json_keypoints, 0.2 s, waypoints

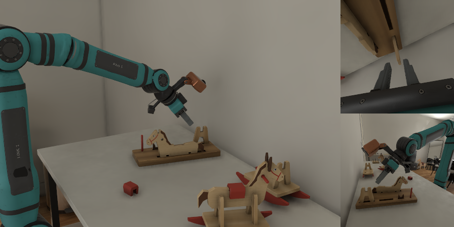R 703 -138 896, 60 -23 -77, 51 84 15, 28. Camera -505 -1079 1410, 72 62 -30, 65 -76 0
{"arm": {"points": [631.5, -110.9, 987.8, 690.7, -158.7, 892.0, 715.6, -118.0, 899.1]}}

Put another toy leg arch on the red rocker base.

{"arm": {"points": [640.9, -113.0, 976.5, 700.3, -160.4, 880.6, 725.1, -119.6, 887.9]}}
